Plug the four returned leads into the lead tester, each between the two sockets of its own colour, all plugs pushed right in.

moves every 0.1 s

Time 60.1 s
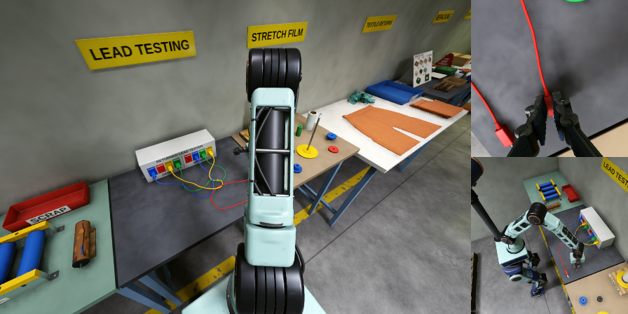C543 R521663392500600500469500595011e517528334

R490470498500486500500
R481462497500482500500
R473460496500479500500
R467465495500479500500
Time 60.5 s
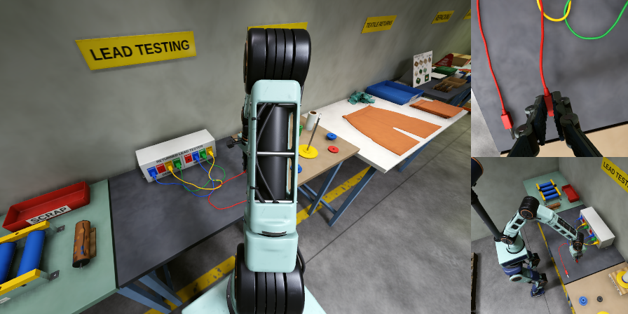C543 R512648391500600501444499583011e515520326

R460476494499479500500
R453488493499479500500
R449497493500478500500e489499499
R448502493500478500500
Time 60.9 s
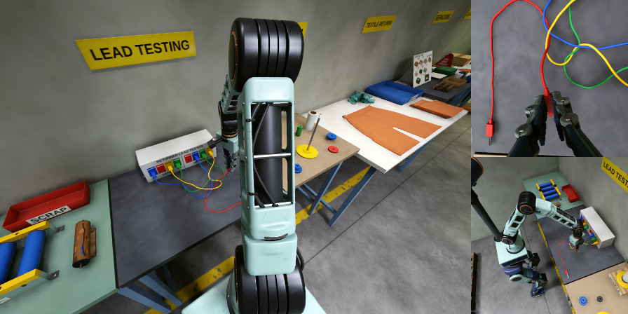C543 R492643388501600500421500561011e510517321

R448503493500479501500
R446503493500479501500
R447502493500479501500
R447503493500479501500
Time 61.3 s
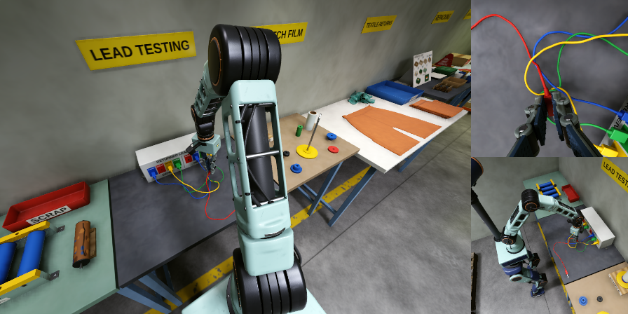C543 R469644385500600500405500532011e503519323

R447503493500479501500
R447503492500479500500
R447502493501479500500
R447503492501479501500
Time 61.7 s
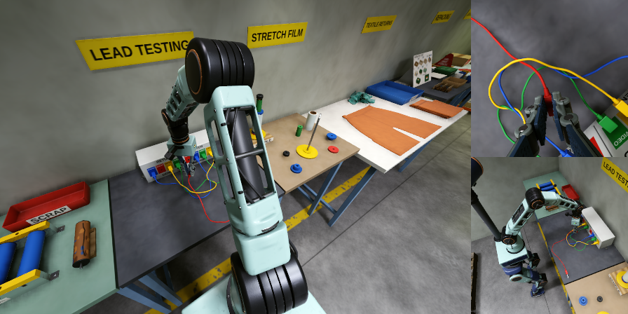C543 R446646382500600500400500501011e493523326

R447503492500479501500
R448503494500479501500e479518511
R452505497500479500500e480521513
R458509502501479500500
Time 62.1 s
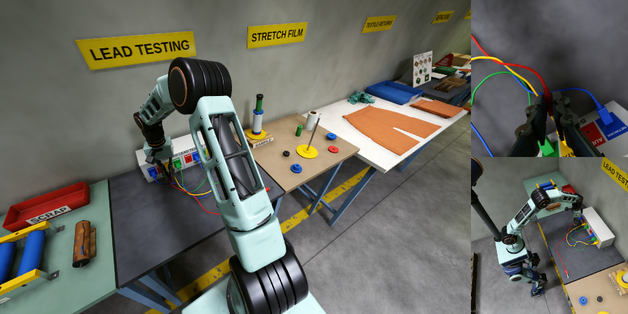C543 R424647379501600500405500469011e484531331

R469514510501481501500
R479518517500483501500
R487514517500489501500
R492508513500494501500
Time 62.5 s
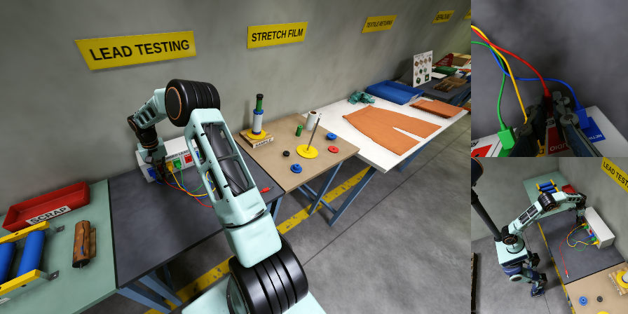C543 R416654385500600500414500450011e478542337

R496502507
R499501504
hold
R500500500
hold
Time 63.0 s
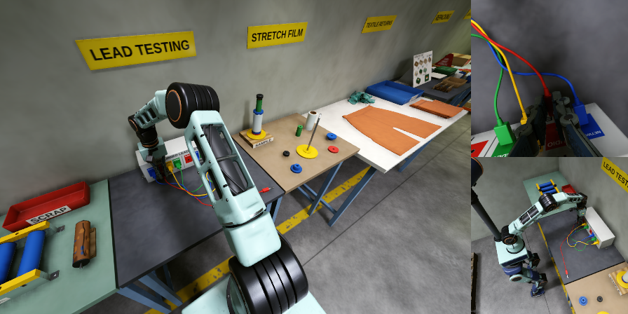C543 R415654387499600500414499449011e477544338

hold
R498500503501499499500
R497499506501499498500
R496500507
R496500506
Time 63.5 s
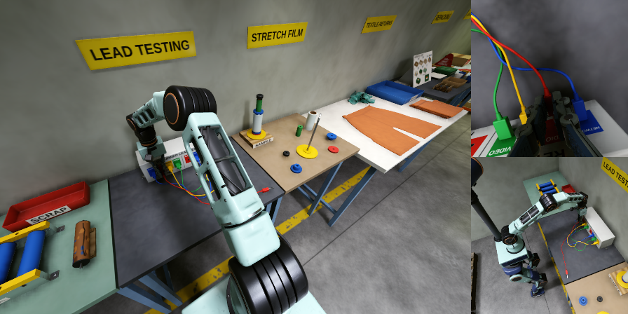C543 R414654389501600501415501448011e475546339

R496500507
R495500509
R494500511
R493500512
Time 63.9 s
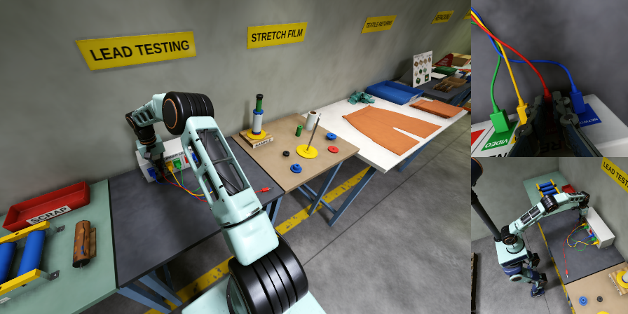C543 R412654392502600500415502448011e473550340

R492500514
R491500516
R492500514
R493501512503500502500
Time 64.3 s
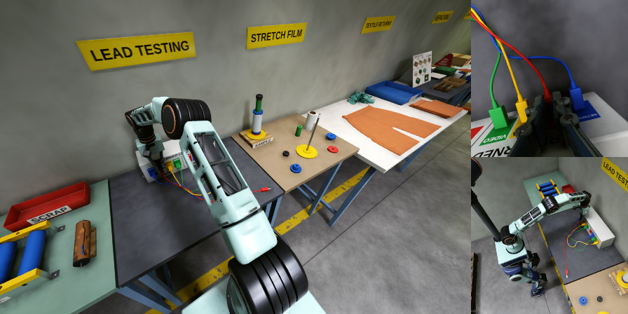C542 R411654394504600498415502448011e470554342

R497501505
R501501499
R502500497
hold
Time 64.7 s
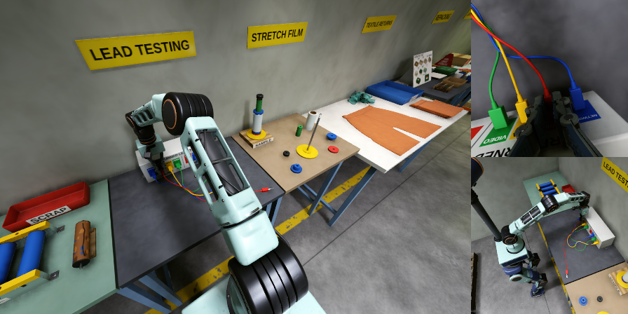C543 R412654392501600501415502448011e473549340

hold
R501500498500500500510
hold
hold
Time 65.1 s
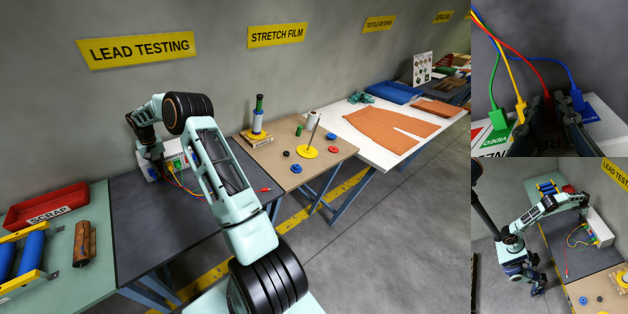C543 R412654392501600501415502447021e473549340

hold
hold
hold
R501493499
R504486497500501500500
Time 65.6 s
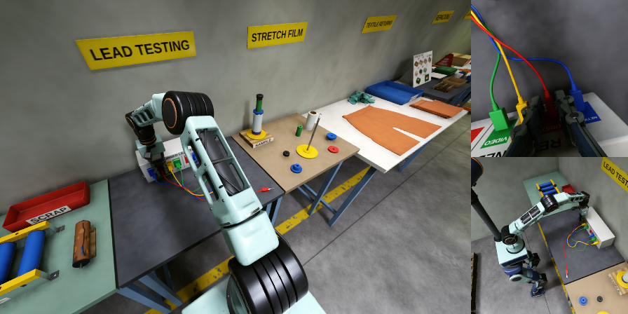C543 R412653392501600501415502448021e474548339

R513479495500505500500
R524476493499510500510
R536479493500516500500
R546487493500520500500
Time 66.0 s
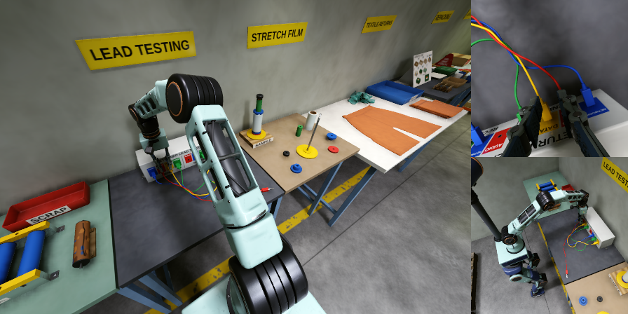C543 R422644389501600501408501460031e481537335

R551495492499523500500
R553499493499524500500e528476488
R553501493500523500500e527479488
R553502493500523500500
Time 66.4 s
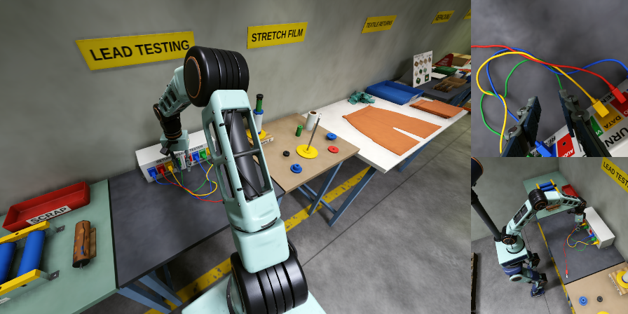C543 R444643386500600501400500494031e493526329

R554502493499523500500
R554501493499523500500
R554501494499523499500
R553501494500523499500
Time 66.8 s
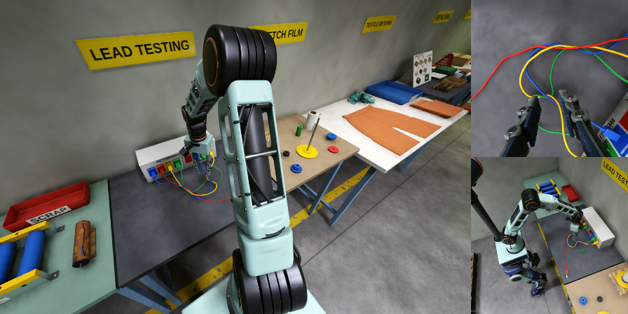C543 R468643383500600501404500529031e502519323

R554502493500523500500
R553502493500523500500
R555502493499523500500
R554501493499523500500
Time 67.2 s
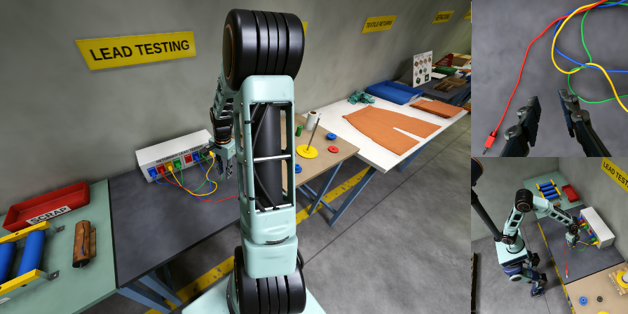C543 R491644380500600501420499560031e509514317

R554501493500524499500
R553501493500523499500
R553503494499523500500
R553505494499523500500
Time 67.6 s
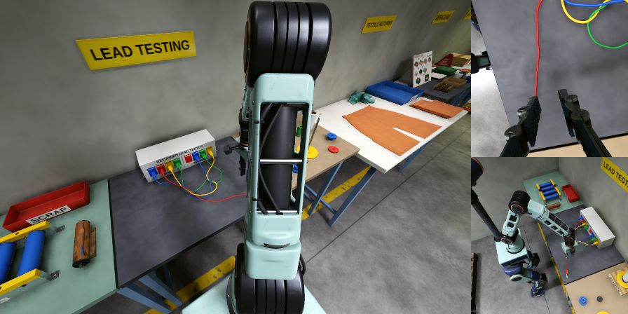C543 R515645377500600500446499584031e515513314

R549513494500523500500
R542520494500522499500
R532521496500517499500
R520516498500511500500
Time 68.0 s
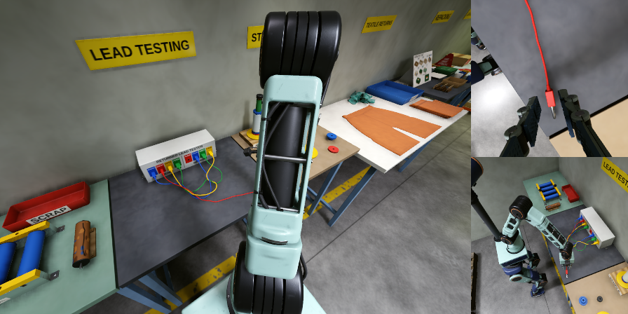C543 R533652375500600500475500597031e521515318

R510509499500506500500
hold
hold
hold
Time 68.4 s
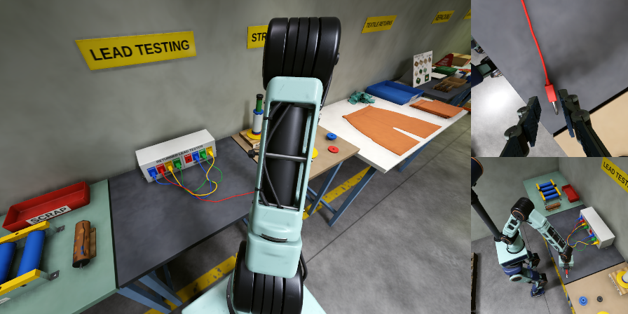C543 R535654374500600500480500598031e522516320

R499508500e503503505
R497517501e504507511
R497521501e503510514
R499520501500501500500e502510513
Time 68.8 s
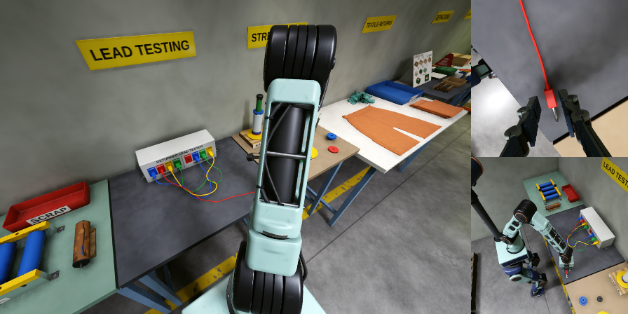C543 R535660374500600500480500598031e523519324

R500517501e502509511
R500513500e502506508
hold
hold
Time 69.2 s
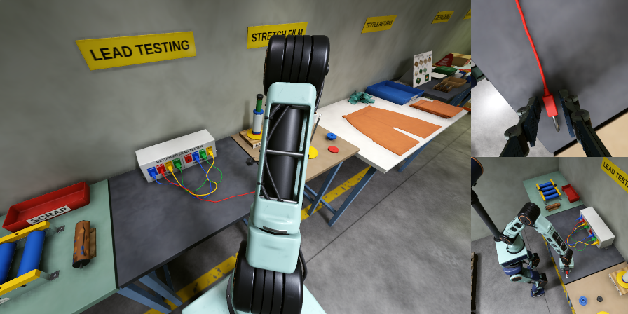C543 R534666375500600500481500598031e524522327

R500500500
R500500500500500500469
hold
R500500500
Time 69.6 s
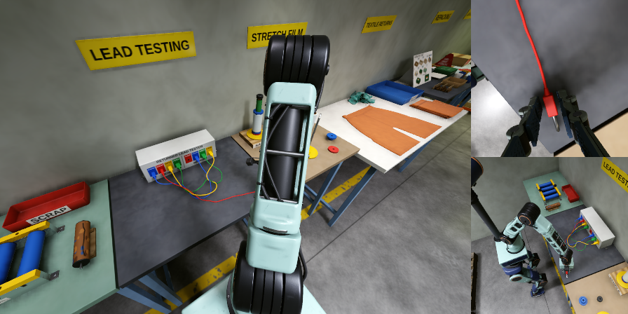C543 R534666375500600500481500598022e524522327

hold
hold
hold
hold
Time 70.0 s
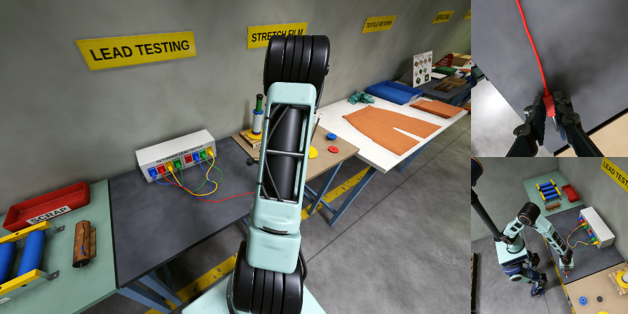C543 R534666375500600500481500598014e524522328

hold
R499492500500495500500
R497481501500489500500
R490469502500483500500
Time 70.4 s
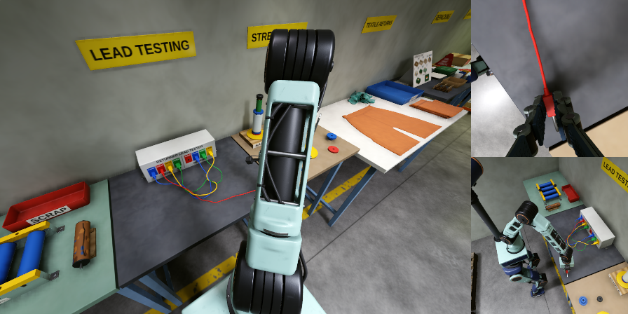C543 R533660375500600500470500595014e523520325

R481461504500477500500
R471460506500474499500
R464465508500473500500
R457478509499473500500
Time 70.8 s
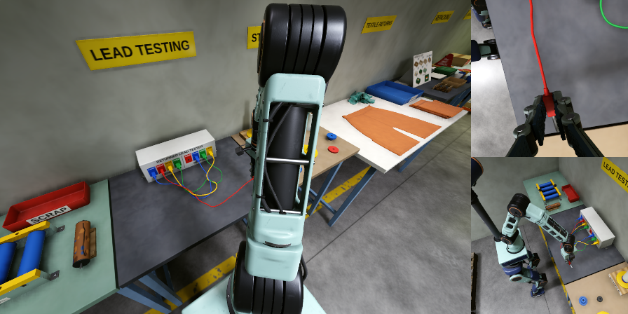C543 R520644378500600500436500577014e519513315

R452491510499473500500
R447499511500473500500
R445502512500473501500
R445504512500473501500
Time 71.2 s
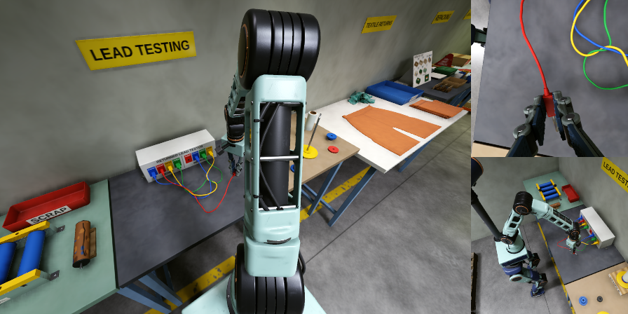C543 R498644383500600499411501545014e513515318

R446504512500474501500e489511517
R446504511500474501500e488513517
R447504511501474501500e486514517
R445503512501473501500
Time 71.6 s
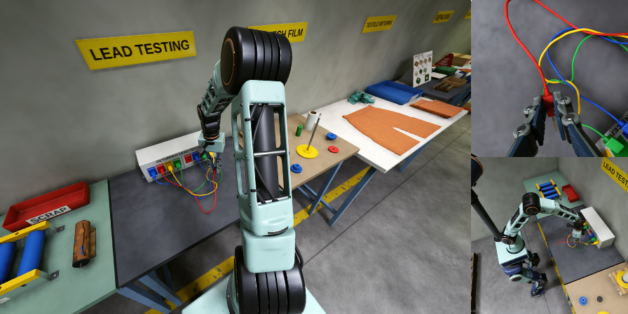C543 R474645388500600499400500507014e507520326

R446503512500473500500
R449506513500473500500
R455510515501474501500
R465514519501475501500
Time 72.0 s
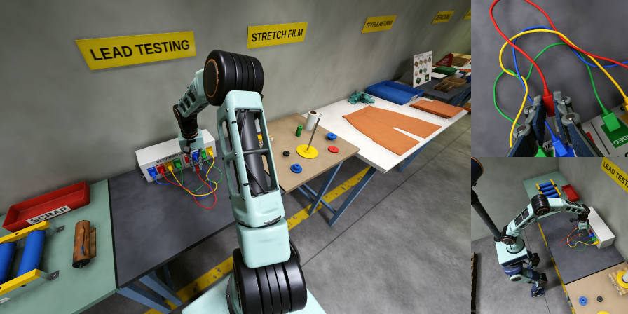C543 R453649394501600499406501467014e499529335

R477518521500478501500
R486515519500485501500
R492509514501493501500
R495503508501497501500
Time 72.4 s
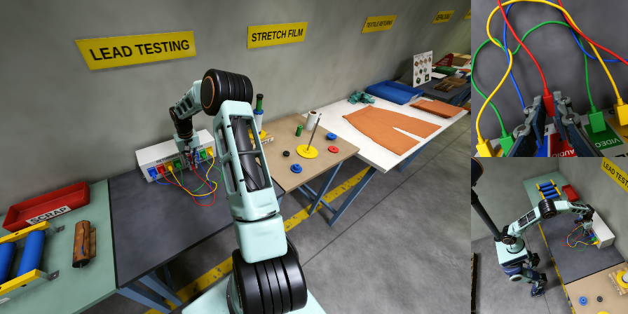C543 R447654401500600499414500449014e495539342

hold
hold
hold
hold
hold
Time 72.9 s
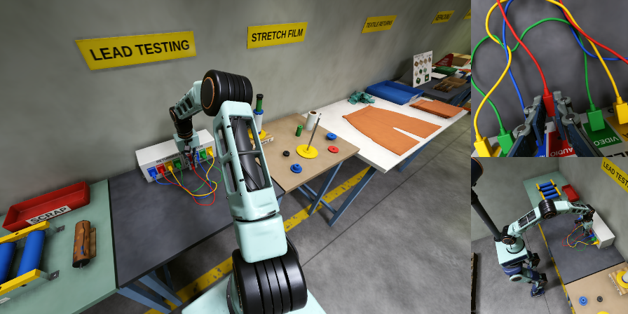C543 R447654402500600499414499449014e495540343

R499500503500500499500
R497500506500500498500
R496500507
R496500507
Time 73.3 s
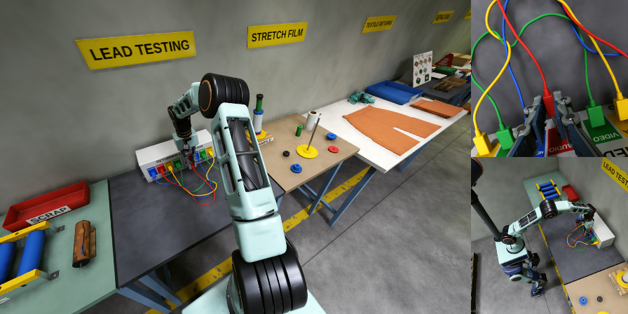C543 R446654403502600499414501448014e493542344

R495500508
R494500510
R492500513
R493501513
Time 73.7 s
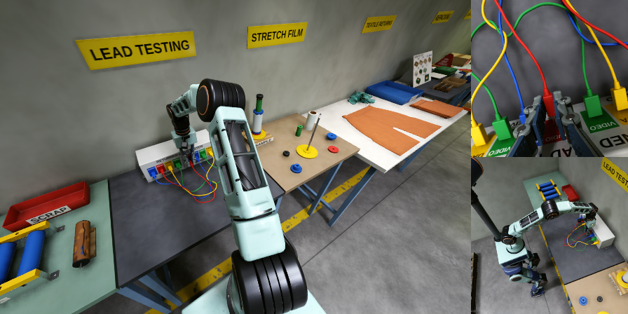C543 R443654407502600499414501448014e491546346

R493501513
R492501515
R490501518
R489501520
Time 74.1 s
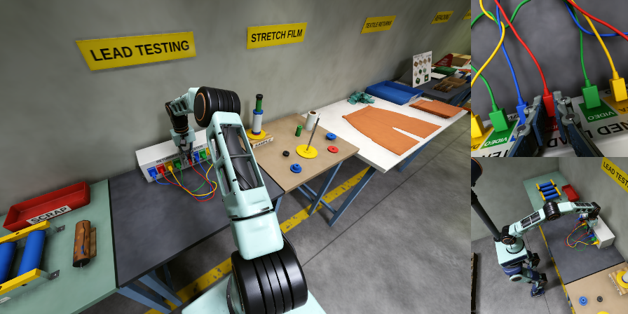C543 R441654411503600498414501448014e488551348

R492501514
R493501512
R497501505
R501501499
